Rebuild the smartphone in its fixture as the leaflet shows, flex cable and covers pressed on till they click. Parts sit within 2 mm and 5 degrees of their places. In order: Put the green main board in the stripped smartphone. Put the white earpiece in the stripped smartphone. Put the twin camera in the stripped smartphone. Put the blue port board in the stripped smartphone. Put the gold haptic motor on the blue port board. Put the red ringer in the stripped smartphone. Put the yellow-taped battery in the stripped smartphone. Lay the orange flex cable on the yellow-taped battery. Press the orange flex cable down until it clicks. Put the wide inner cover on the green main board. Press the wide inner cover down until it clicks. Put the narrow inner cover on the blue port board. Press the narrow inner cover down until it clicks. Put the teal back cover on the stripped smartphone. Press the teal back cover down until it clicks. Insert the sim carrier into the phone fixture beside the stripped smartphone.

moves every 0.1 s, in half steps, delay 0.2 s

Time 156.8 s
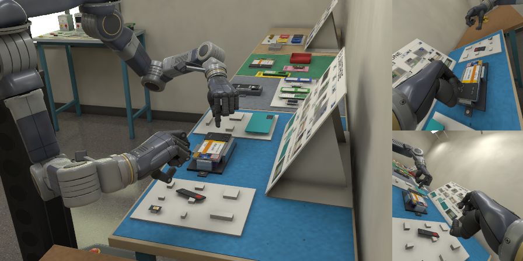C523 R487602441557568547552427543019t517523607i517571608m506544574r490540566l478539559e409619460 L511611517500593464476535591000t521456580i517452624m506457574r490460566l478461560e456602609

R504540532457486543500 L528484590474494489500e447518503
R504540532459486542500 L529484591474496489500e459512504
R502542533458486541500 L527484592474496489500e470508500
R502542533456486540500 L526484590474496489500e480506501
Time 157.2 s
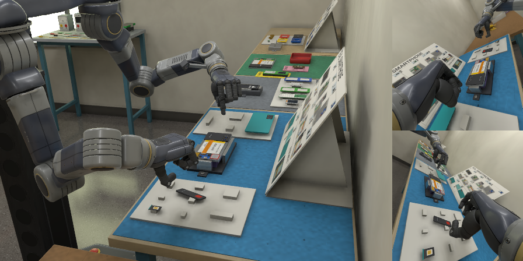C523 R487611446529591529564459565021t517522607i517571608m506544574r490540566l478539559e414617457 L516607533508586449477551583000t521456580i517452624m506457574r490460566l478461560e444607610

R502540533456486537500 L527484588475496488500e490502503
R502538529462488532500 L526484582475496488500e500498504
R501530518475492520500 L518488563482496492500e503494505
R498520508487496509500 L511492542488498495500
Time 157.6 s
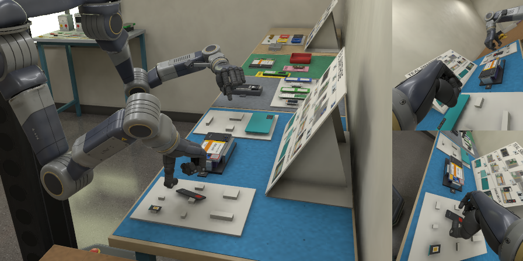C523 R487621452498600498562503578021t517522607i517571608m506544574r490540566l478539559e419615455 L522603553517573433480569570000t521456580i517452624m506457574r490460566l478461560e439608610

R496512502 L504494520494498497500
R496508497
hold
hold
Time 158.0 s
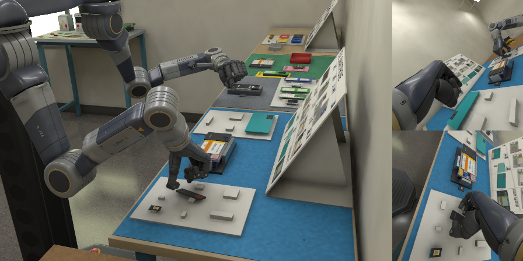C523 R486626455488598484558519579021t517522607i517571608m506544574r490540566l478539559e421614456 L526601563522564426482577561000t521456580i517452624m506457574r490460566l478461560e439607610

R497500499
hold
R497500499
R497506499
R496514497
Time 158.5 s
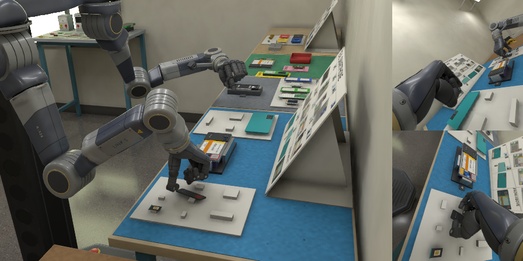C523 R486626454489598485558519579021t517522607i517571608m506544574r490540566l478539559e420614456 L526601563523564427482577561000t521456580i517452624m506457574r490460566l478461560e439607610

R496514497
R498512496
hold
hold
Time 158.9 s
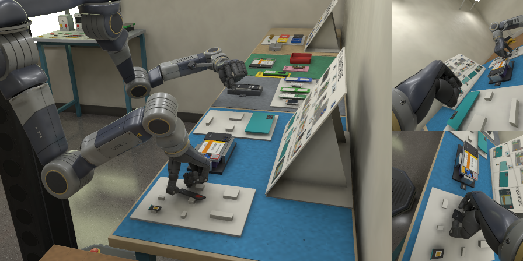C523 R486628454489598485558519579021t517522607i517571608m506544574r490540566l478539559e419615456 L526601563523564427482577561000t521456580i517452624m506457574r490460566l478461560e439607610

hold
Rt500505500i500495501
hold
Ri500495500
Rt501502500i501495500
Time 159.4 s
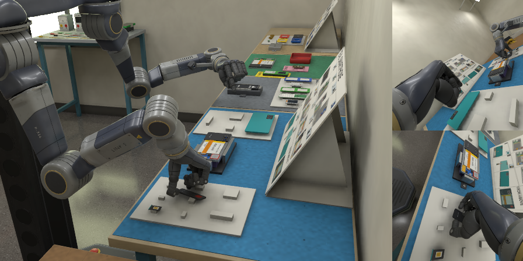C523 R486629454489598485558519579017t517524607i517569608m506544574r490540566l478539559e418615456 L526601563523564427482577561000t521456580i517452624m506457574r490460566l478461560e439607610

Ri501495500
Rt500501500i500499500
Rt499500499i500498499
Rt499502498i500497498m501500497r500500497l501501498
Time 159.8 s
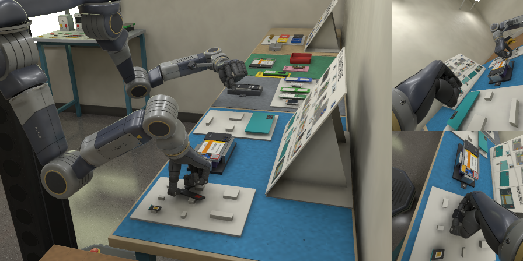C523 R486629454489598485558519579013t518526607i518565609m506544574r490540566l478539559e418615456 L526601563523564427482577561000t521456580i517452624m506457574r490460566l478461560e439607610

R497496499
R497490499t500504498i501495498m500500497r500500497l501500497
R497482499m500500497r500500497l500500498
R498476501t500503499m500500497l500500498
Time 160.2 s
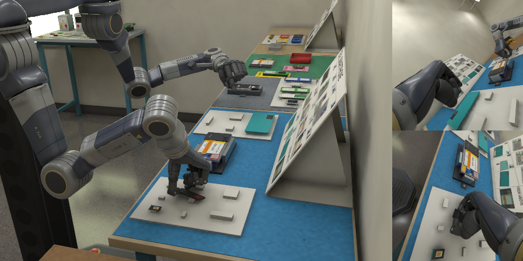C523 R486629454489598485558519579013t517527606i517565608m507544571r490540563l479540557e418615456 L526601563523564427482577561000t521456580i517452624m506457574r490460566l478461560e439607610

R498480501m500500497r500500497l500500498
hold
Rm500500497r500501498l500501498
hold
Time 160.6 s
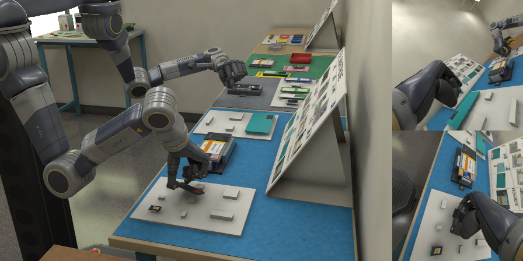C523 R486625454489598485558519579012t518527606i518566608m506544568r490540560l479540555e420614455 L526601563523564427482577561000t521456580i517452624m506457574r490460566l478461560e439607610

hold
Rt500502499m500501499r500501499l501499500
hold
hold
hold
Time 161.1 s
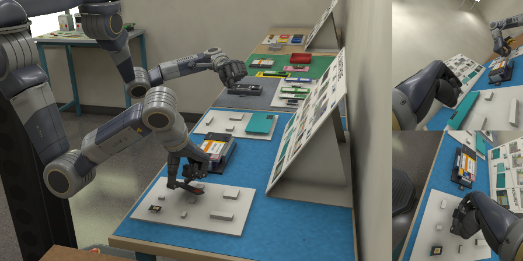C523 R486625454489598485558519579012t518527606i518566608m506544565r490541559l479540553e420614455 L526601563523564427482577561000t521456580i517452624m506457574r490460566l478461560e439607610

hold
Rt499501500
hold
hold
hold
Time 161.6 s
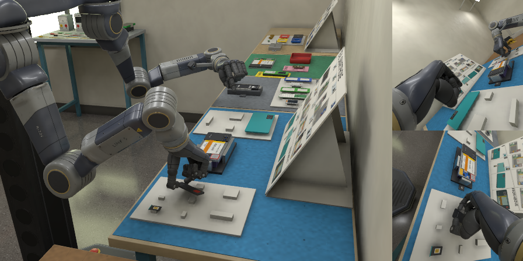C523 R486625454489598485558519579013t518527607i518565608m506545565r490541558l479540553e420614455 L526601563523564427482577561000t521456580i517452624m506457574r490460566l478461560e439607610

R499476498
R500456504500498500500e523486483
R506454528504490495500e522488486
R513466554509482491500
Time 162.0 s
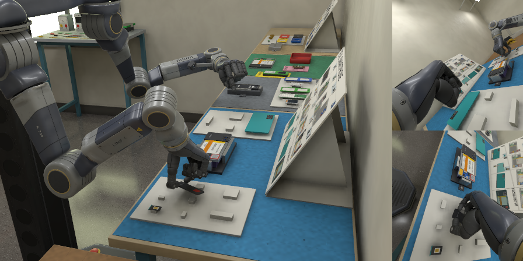C523 R486623454489598485558519579013t518527607i518565608m506545565r490541558l479540553e421614455 L526601563523564427482577561000t521456580i517452624m506457574r490460566l478461560e439607610

R519480574512476489500
R522494583516472487500
R523500590516472487500
R522500588516472487500
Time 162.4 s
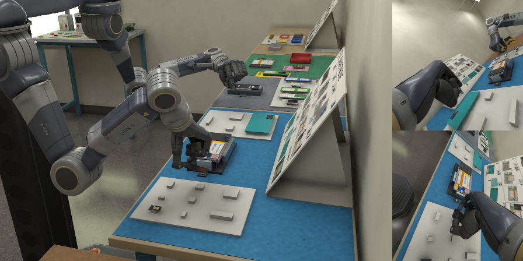C523 R490616467497600491547509588013t518527607i518565608m506545565r490541558l479540553e426612456 L526601563523564427482577561000t521456580i517452624m506457574r490460566l478461560e439608610

R519502574517474489500
R516508555513480491500
R508516532509490495500
R501522511
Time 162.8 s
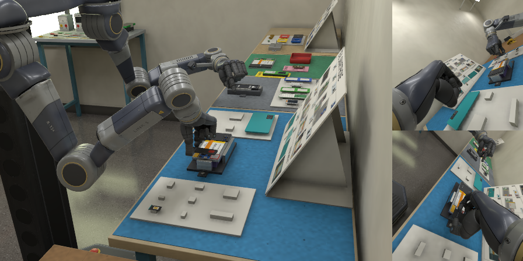C523 R494616484505600501530497595013t518527607i518565608m506545565r490541558l479540553e427612459 L526601563523564427482577561000t521456580i517452624m506457574r490460566l478461560e439608610

R497518499
R496510497
R499504498
hold
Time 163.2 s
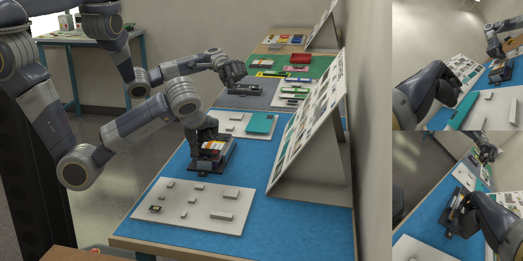C523 R496620489507600506525493596013t518527607i518565608m506545565r490541558l479540553e426613460 L526601563523564427482577561000t521456580i517452624m506457574r490460566l478461560e439608610

hold
hold
R497502499
R497506499498500501500
R497506499
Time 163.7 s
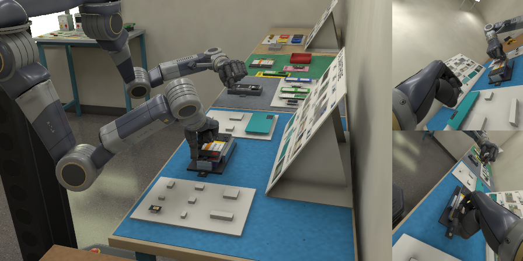C523 R496621488507600506525493596013t518527607i518565608m506545565r490541558l479540553e426613460 L526601563523564427482577561000t521456580i517452624m506457574r490460566l478461560e439608610

R497504499
hold
R497502499
R497500499
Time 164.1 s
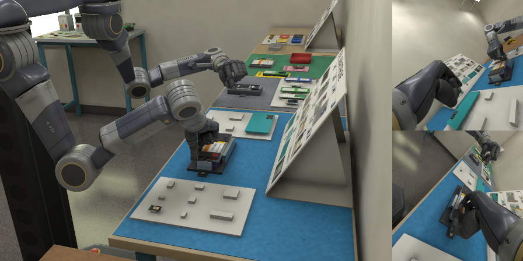C523 R496622488507600505526494596013t518527607i518565608m506545565r490541558l479540553e425613460 L526601563523564427482577561000t521456580i517452624m506457574r490460566l478461560e439608610

hold
hold
Rt500501500i501498499
Rt499500500i500499500
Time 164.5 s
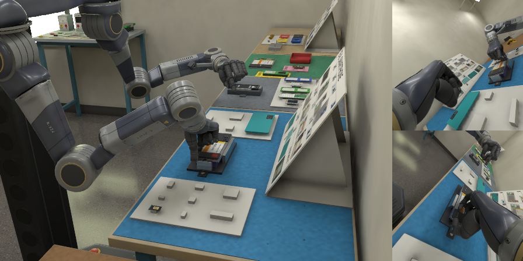C523 R496622489507600505526494596013t518527607i518565608m506545565r490541558l479540553e425613460 L526601563523564427482577561000t521456580i517452624m506457574r490460566l478461560e439608610

Rt500498500i500502500
Rt499497500i499503500
Rt499495500i499506500m500500501r500500501l500500501
Rt499497499m500499505r500500502l500500502
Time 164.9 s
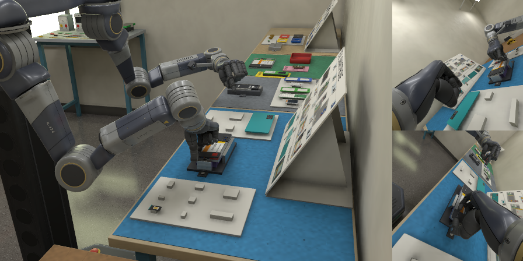C523 R496622488507600505526494596014t518526607i518565608m506545565r490541558l479540553e425613460 L526601563523564427482577561000t521456580i517452624m506457574r490460566l478461560e439608610

Ri500503499m500500506
Rm500500506r500500502l500500502
R497492499m500500505r500500502
R497480499l500500502
